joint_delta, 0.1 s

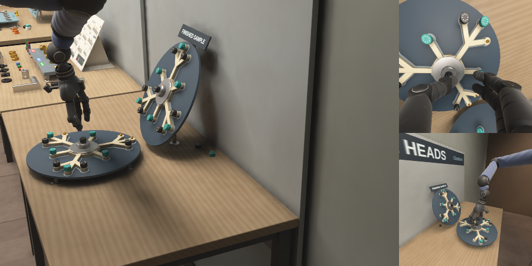R joints 83 69 -110 128 -60 -29 108, 564 -383 135, 23 2 -97, 81 55 21, 30, tips 0 -27 177, 15 25 178, -15 26 178. Torso joints 897. Base. Camera -595 -1780 822, 73 56 -39, 60 -80 -2

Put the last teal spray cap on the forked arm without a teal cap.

R504582485485578519308501t500500500i500500500m500500500 B500500500
